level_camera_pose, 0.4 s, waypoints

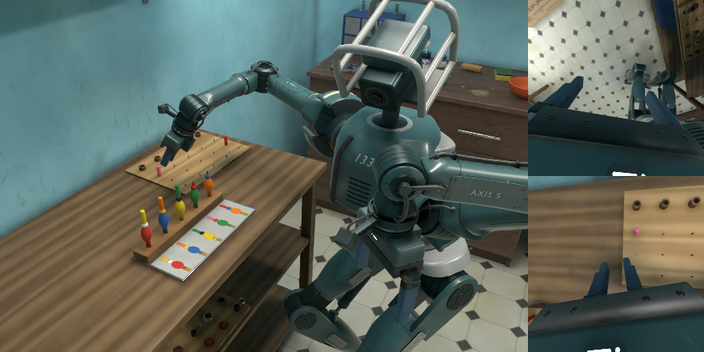R -300 702 1227, -47 87 17, 35 1 94, 26. L 175 541 536, 0 100 0, -33 0 94, 110. Base. Camera 822, -1 53 85, 100 2 0
R425675557453587517535501594026 L544635384500600500467500594110 B500500500

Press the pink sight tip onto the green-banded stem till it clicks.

R416687575454587519539500592026
